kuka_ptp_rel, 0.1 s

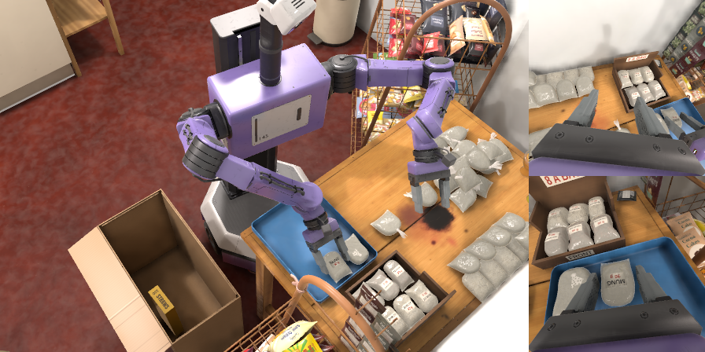R joints 133 14 43 116 39 55 100, 561 -45 791, 76 9 -65, 11 -99 0, 65. L joints 103 60 101 111 50 84 16, 593 206 979, 72 -18 -67, -25 -97 0, 64. Torso joints 545. Base. Camera 988 -496 2178, -47 24 -85, 45 90 1

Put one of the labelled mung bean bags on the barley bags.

; hold
